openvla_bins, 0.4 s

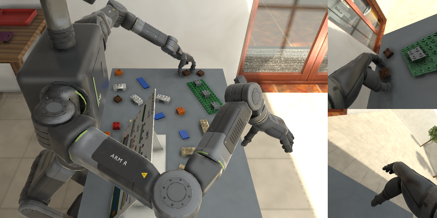R 300 101 829, 0 73 68, 100 -1 1, 96, tips 15 -12 123, 21 106 124, 4 106 125, -13 107 122, -28 104 102. L 123 -209 1549, 0 72 69, -85 37 -39, 61, tips 15 -9 125, 23 -84 125, 6 -85 125, -10 -40 66, -21 -39 59. Base. Camera 1688, 0 -73 -69

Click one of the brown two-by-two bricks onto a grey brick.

128 128 128 128 128 128 255 128 128 128 128 128 128 128 128 128 128 128 128 128 128 128 128 128 128 128 128 128 76 128 117 128 128 142 128 128 142 128 128 128 128 128 128 128 128 128 128
